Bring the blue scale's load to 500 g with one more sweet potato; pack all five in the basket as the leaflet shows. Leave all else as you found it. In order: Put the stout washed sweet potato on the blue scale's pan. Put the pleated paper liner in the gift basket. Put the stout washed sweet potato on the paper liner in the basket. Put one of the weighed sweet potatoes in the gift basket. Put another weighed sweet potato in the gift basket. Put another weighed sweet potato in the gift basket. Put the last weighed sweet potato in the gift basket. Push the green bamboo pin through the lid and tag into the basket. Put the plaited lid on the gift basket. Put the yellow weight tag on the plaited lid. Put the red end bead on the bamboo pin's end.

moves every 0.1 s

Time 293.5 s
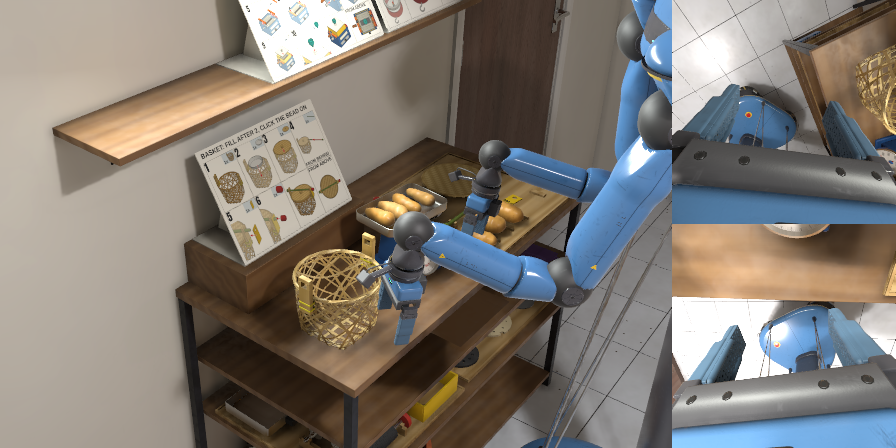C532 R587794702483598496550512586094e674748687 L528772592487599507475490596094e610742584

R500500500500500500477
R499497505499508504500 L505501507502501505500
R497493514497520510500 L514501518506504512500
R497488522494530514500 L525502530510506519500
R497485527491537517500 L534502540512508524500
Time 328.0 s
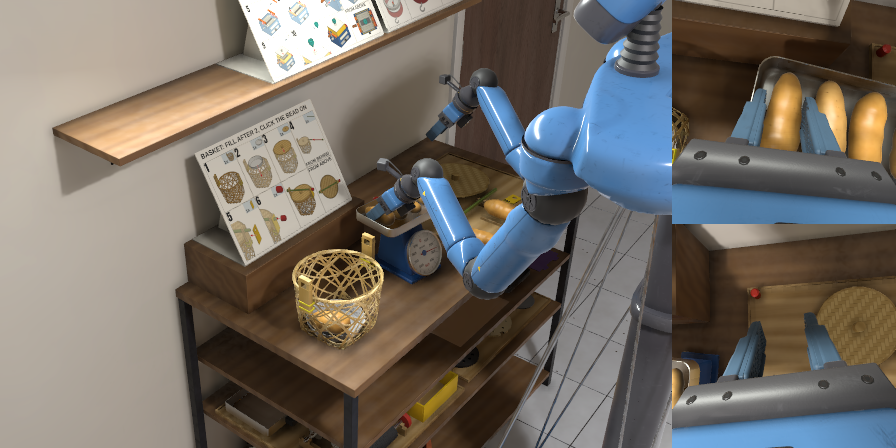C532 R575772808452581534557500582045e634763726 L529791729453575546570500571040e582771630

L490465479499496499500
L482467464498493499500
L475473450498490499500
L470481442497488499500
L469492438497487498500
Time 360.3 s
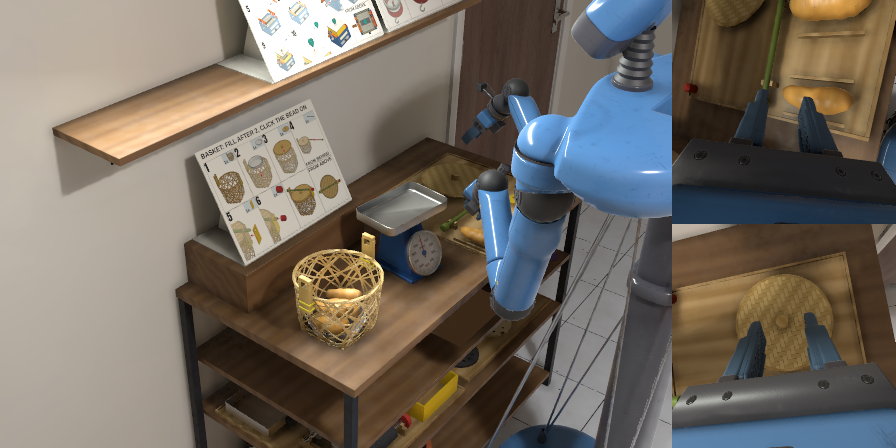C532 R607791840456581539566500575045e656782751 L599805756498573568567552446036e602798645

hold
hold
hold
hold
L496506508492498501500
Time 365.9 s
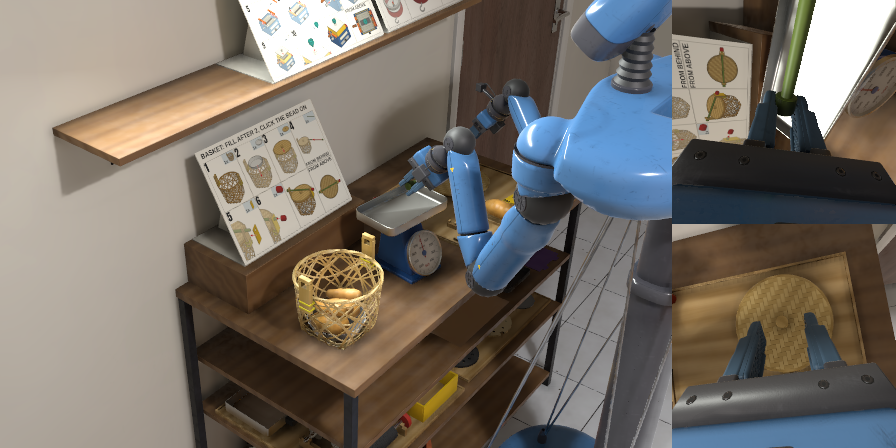C532 R607792840456580540566500575045e656782751 L546773730454577545556564448020e590791659

R498526496503500504500 L461497450504499502500
R498539494504500505500 L461498450503499501500
R497545494505500506500 L461498449502499500500
R498539494504501505500 L462498450502499500500
R499528496503501504500 L462499450503498500500
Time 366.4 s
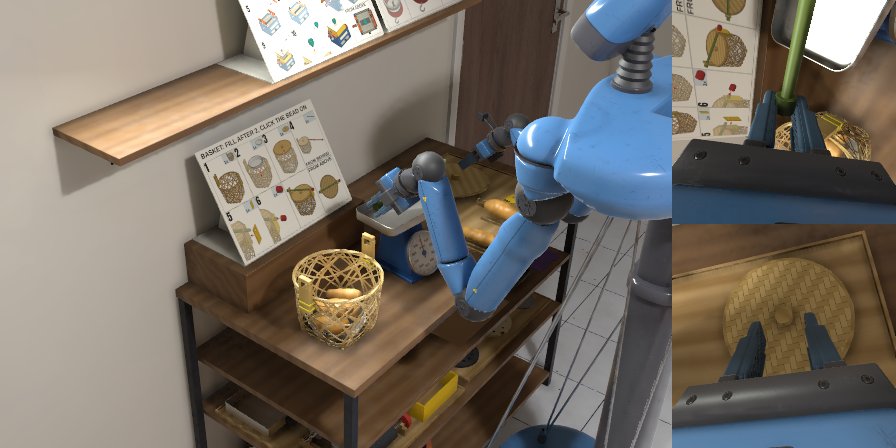C532 R605813837449573546567500574045e660791738 L524772702452573549557568453020e581796643

R499514498502500502500 L462499450503498500500
R500504499 L462499450502499499500
L462498450502499499500
L461499450503499499500
L461499450503499499500
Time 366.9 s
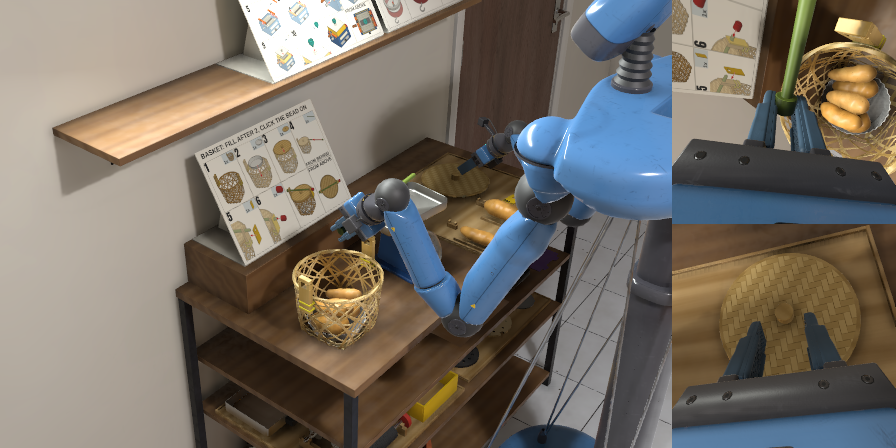C532 R605815837448572546567500575045e661793736 L503772678453572552558569457020e571796630

L462499450502499499500
L462500450502498499500
L463501450502498499500
L463502450502499499500
L462504450502499499500
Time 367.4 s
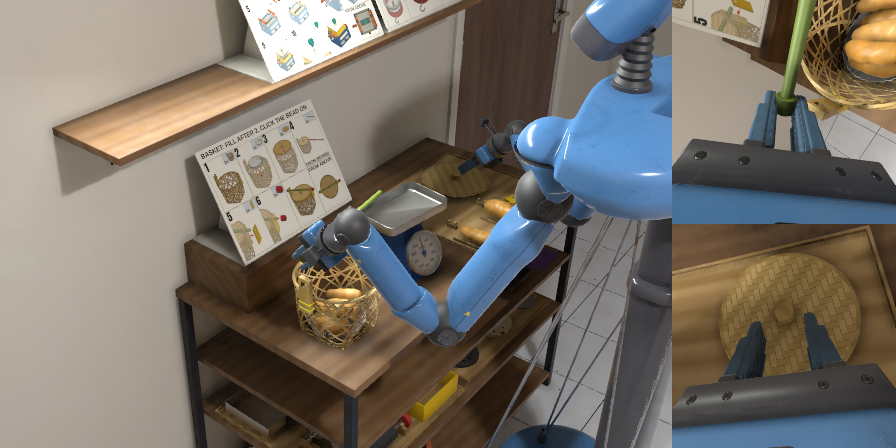C532 R605815837448572546567500575045e661793736 L479772648454570555561569462020e559792617

L462507450502499499500
L463509450501499499500
L463510451501499499500
L463511451501499499500
L463511451
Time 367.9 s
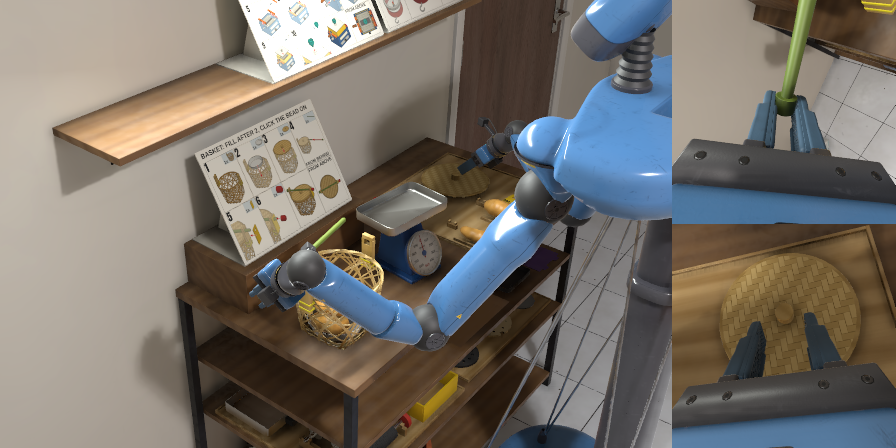C532 R605815837448572546567500575045e661793736 L459777623456570556563569464020e548784604

L463512451
L463513451498499502500
L463513452496499504500
L468512458493500505500
L474511466491500506500
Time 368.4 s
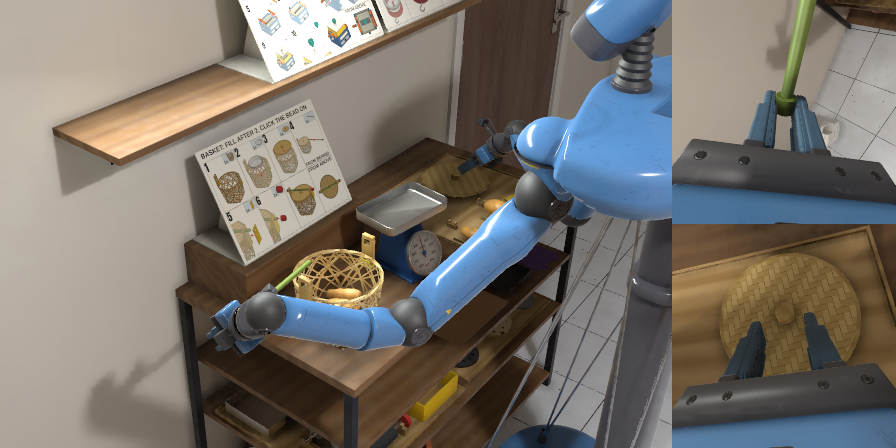C532 R605815837448572546567500575045e661793736 L437785595451570552559570460020e537771592

L480510475491500506500
L486508482492500505500
L492504491495500503500
hold
hold
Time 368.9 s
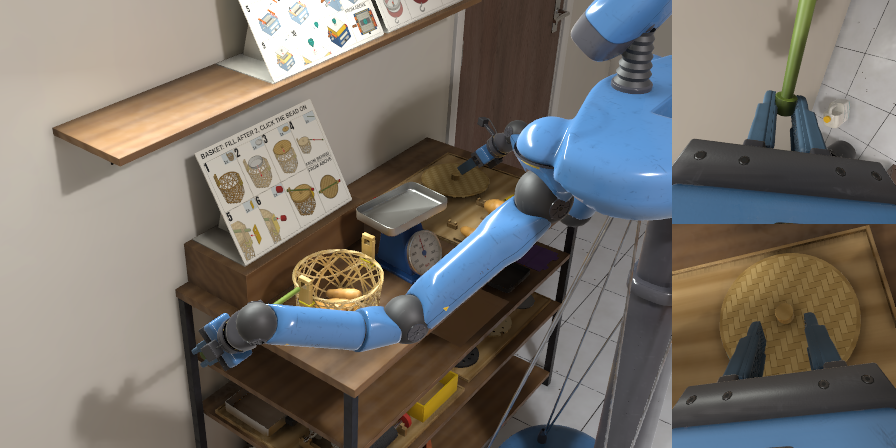C532 R605815837448572546567500575045e661793736 L432788588447571546554570453020e535767589

hold
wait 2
R501500500 L500499501
R502500501
hold
hold
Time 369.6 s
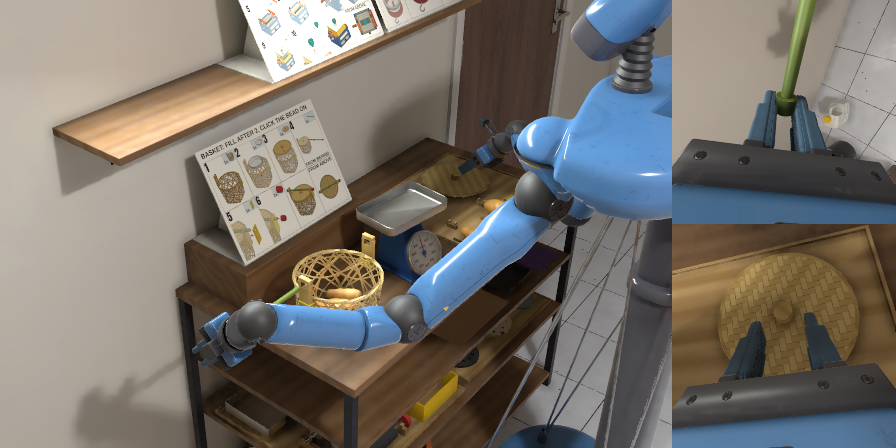C532 R606815837448572546567500575045e661793736 L432787589447572546554570453020e535767590

hold
R491510506
R482520512
R481522514
R485520512
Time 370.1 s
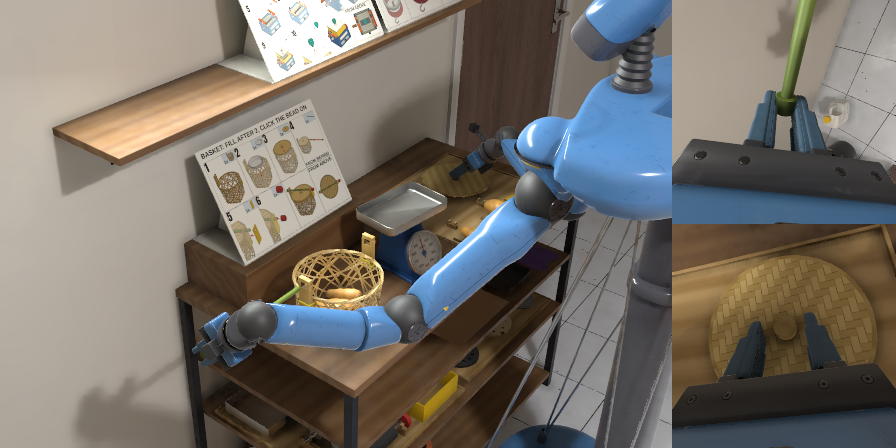C532 R599824842448572546567500575045e658790740 L432788589447572546554570453020e535767590

R491513508
R496505503500500501467
R499502500
R499502500500500500500
hold
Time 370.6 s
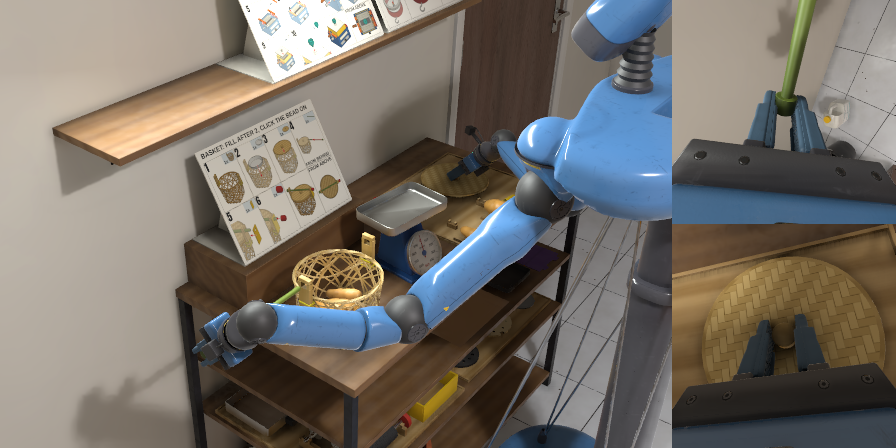C532 R597826844448572547567500575025e657788742 L432787589447571546554570453020e535767590

hold
hold
R500500499500500500490
R499487497499500500490
R498472493499499500500
R494461483498497500500
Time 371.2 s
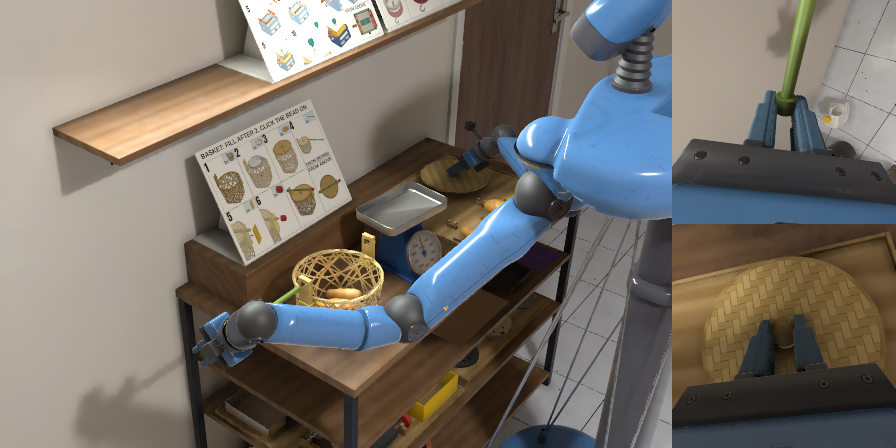C532 R597822843448572546566501575024e656789742 L432788589447572545554570453020e535767590

R489459470497494501500
R484459460496492501500
R481462453494491502500
R480465449494491502500
R480467447494490502500
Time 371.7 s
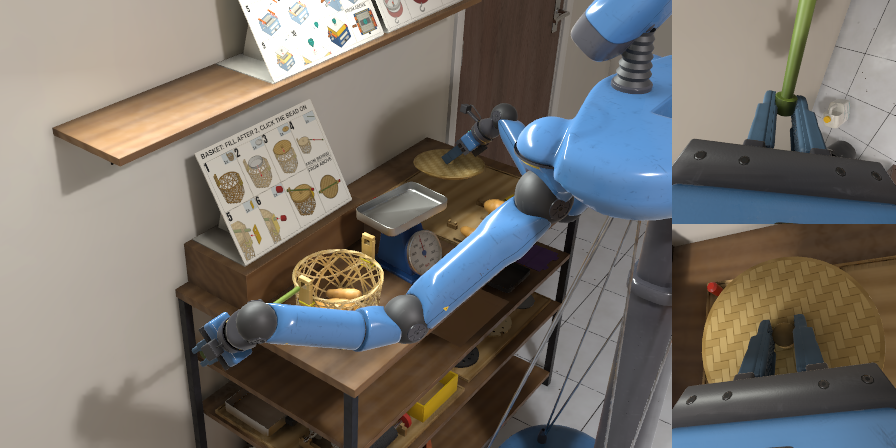C532 R587799820441574532555508583024e654791737 L432787589447572546554570453020e535767590

R479468446494489502500
R479468446495489502500
R479470445496489502500
R478473444497488502500
R478477443499488500500
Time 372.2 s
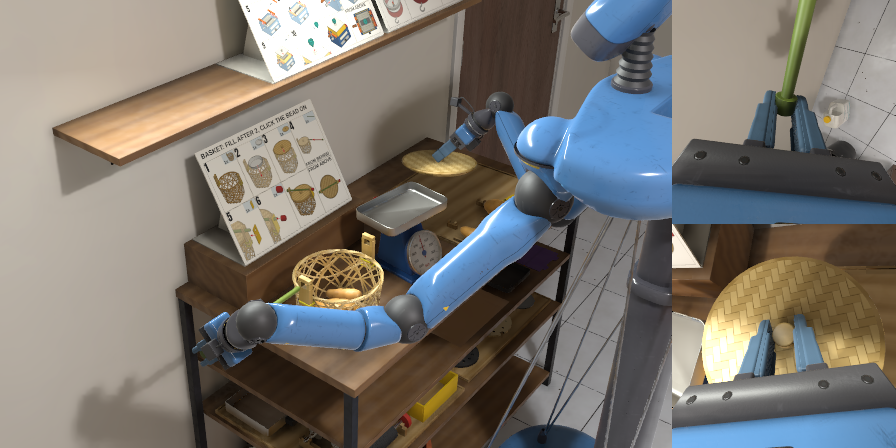C532 R575782791433573513537517591024e649791733 L432787589447572546554570453020e535767590

R477480443501488499500
R476484442503488498500
R476487441505488498500
R476489441505488498500
R476491442505488499500
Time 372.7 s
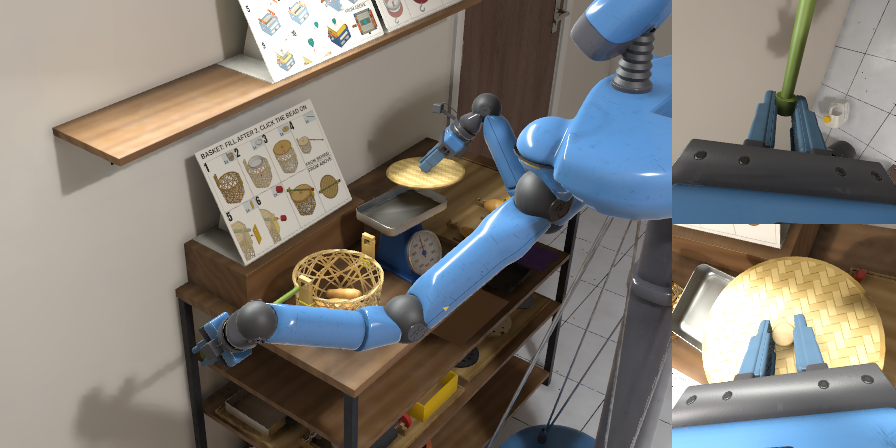C532 R561774759435576504516509598024e639791725 L432788589447572545554570453020e535767590

R476491443505489500500
R476492443505489501500
R475492443505490501500
R475492442505490501500
R476493442505490502500
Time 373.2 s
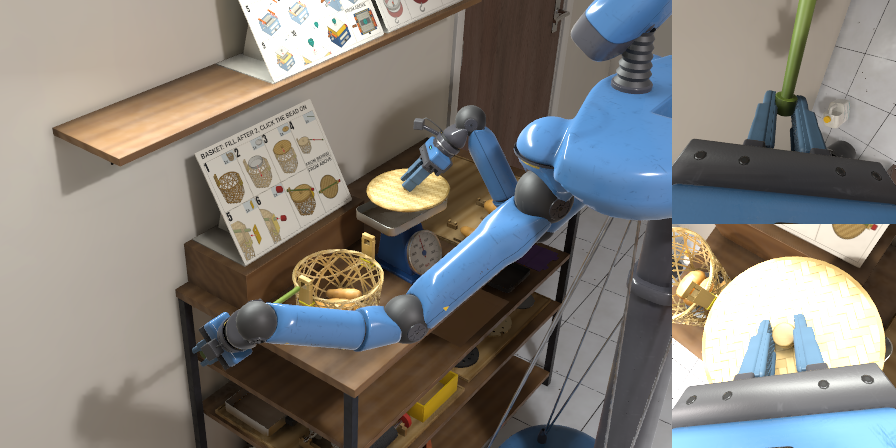C532 R546770727434575498496499600024e629789712 L432787589447572545554570453020e535767590

R476493443505490502500
R476494443505490501500
R476495443505490501500
R475496443506489500500
R476498443506489499500
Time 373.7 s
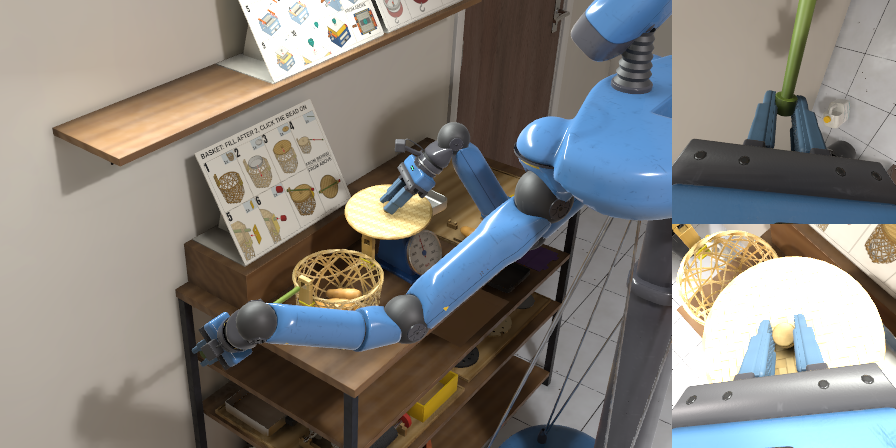C532 R531767695434575494476488596024e620785698 L432787589447572545554570453020e535767590

R476501442506489499500
R476505443505489499500
R477512446500491500500
R478520450495493500500
R484524464492495500500
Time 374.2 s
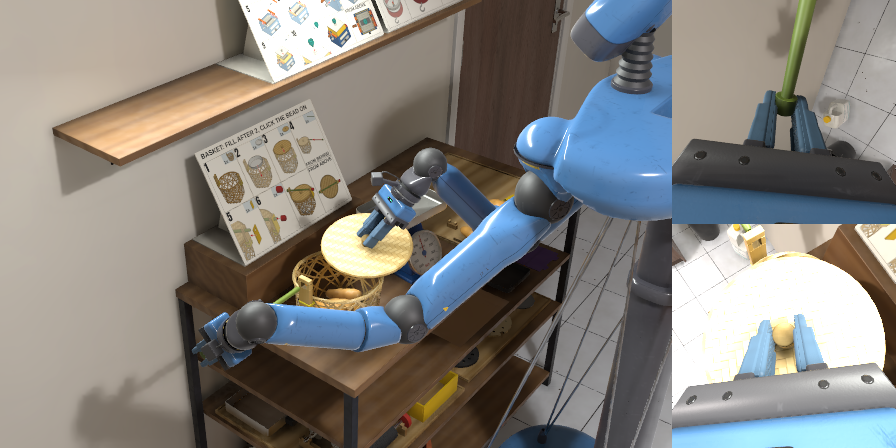C532 R516773665438577485459485590024e613779685 L432788589447572546554570453020e535767590

R489524479489498501500
R493522488488500501500
R496519493489500501500
R498511498
R500503500498500500500
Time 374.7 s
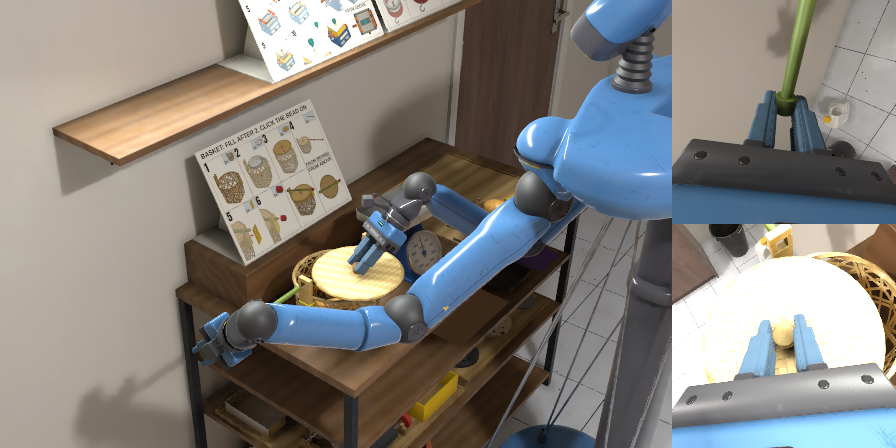C532 R512783657437572471457499590024e617782686 L432788589447572546554570453020e535767590

hold
hold
R490502510
R481504519
R479504520
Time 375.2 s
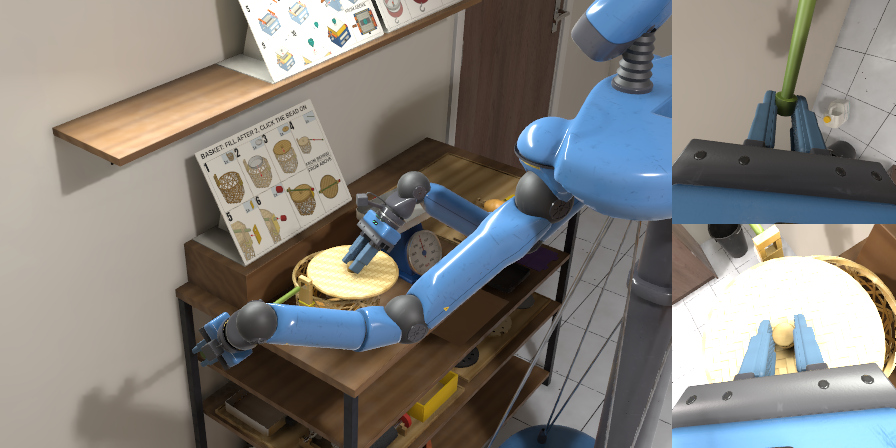C532 R508784661437572470457500590024e614780688 L432787589447571546554570453020e535767590

R480504518
R485506513
R491507508
R496507504
R499507501
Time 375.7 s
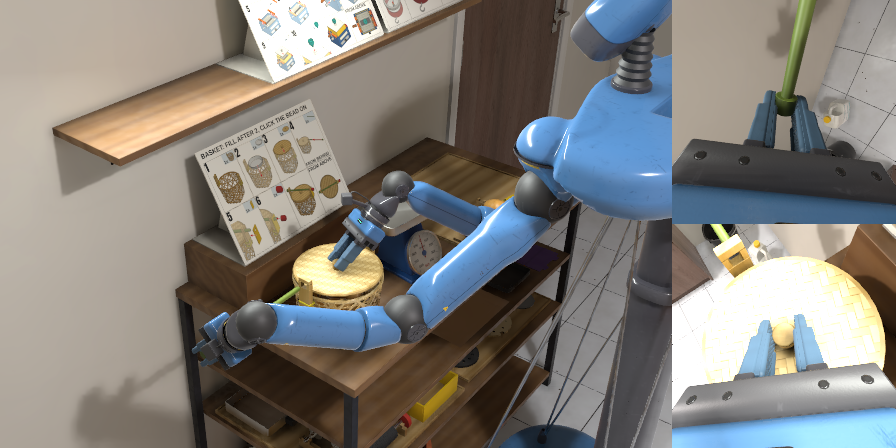C532 R501788668437572470457500591024e611777691 L432788589447572546554570453020e535767590

R500506500
R500504500500500501519
hold
hold
R501499500
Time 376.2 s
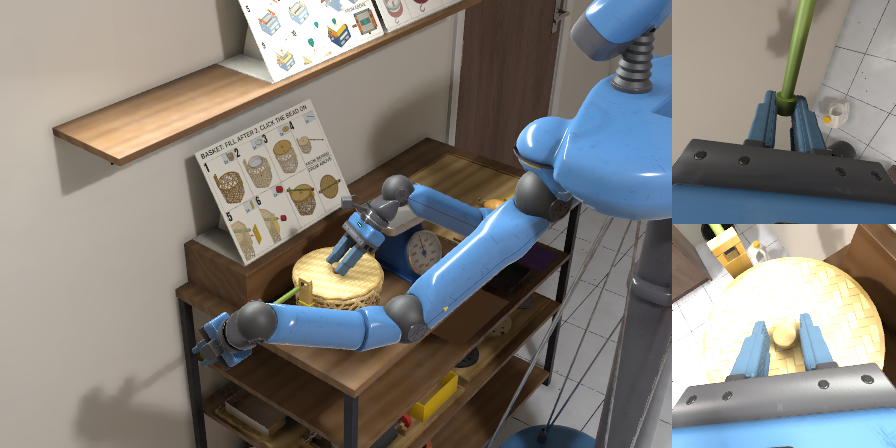C532 R501790668437571470457500590035e612778691 L432788589447572546554570453020e535767590

hold
hold
R502497500
R507485503
R514472506502498501500
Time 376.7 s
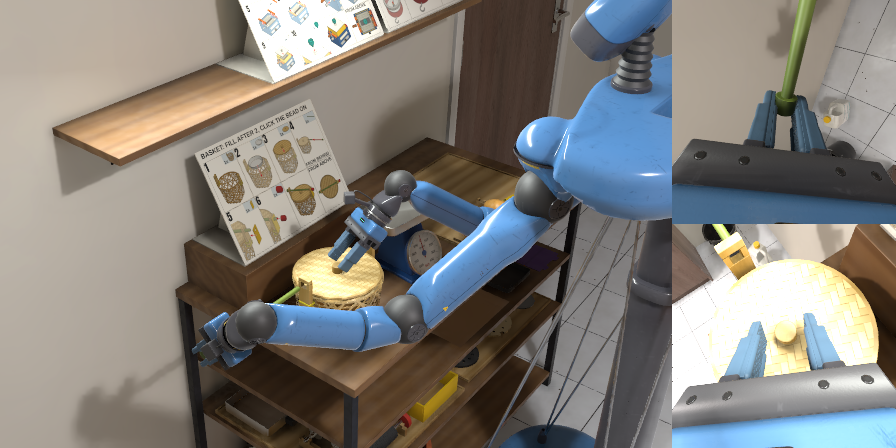C532 R503786669436571471457499590043e612778691 L432788589447572546554570453020e535767590

R522469509510491505500
R528475511520483510500
R530485511529477513500
R530495509534473514500
R529501508536471514500
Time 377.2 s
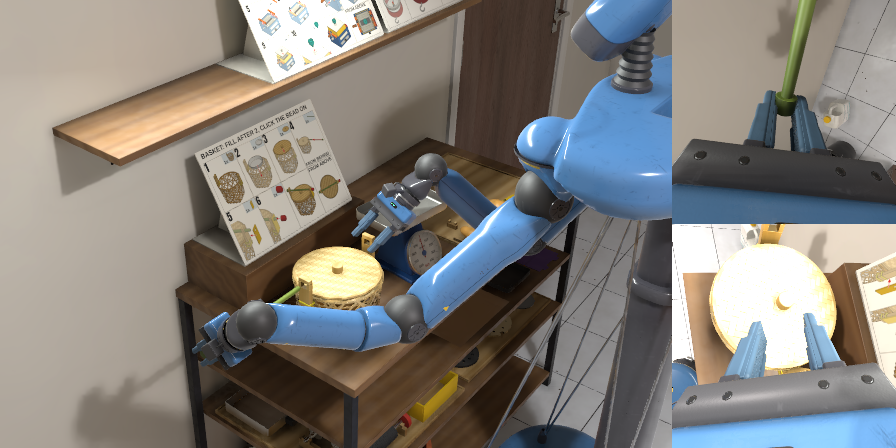C532 R518776673432570479433451555043e619784691 L432787589447572546554570453020e535767590

R528504507538471514500
R527506507538471513500
R527506507538472512500
R527506507539473512500
R526506507539474512500
